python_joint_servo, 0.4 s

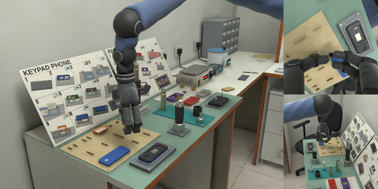R joints 111 29 -117 113 -67 12 38, 687 -89 62, -3 3 -100, -70 72 4, 8, tips 0 -16 158, 15 15 160, -15 13 159. Torso joints 566. Camera 268 654 508, 41 -84 -35, -90 -43 -3
arm.servo_j([1.929, 0.499, -2.034, 1.969, -1.170, 0.207, 0.663])
arm.gripper.move(0.008)
arm.move_thumb(0.000, -0.016, 0.158)
arm.move_index(0.015, 0.015, 0.160)
arm.move_middle(-0.015, 0.013, 0.159)
torso.move(0.566)

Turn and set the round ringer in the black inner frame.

arm.servo_j([1.918, 0.414, -2.007, 2.090, -1.148, 0.157, 0.683])
arm.gripper.move(0.006)
arm.move_thumb(0.000, -0.015, 0.158)
arm.move_index(0.015, 0.014, 0.160)
arm.move_middle(-0.015, 0.013, 0.160)
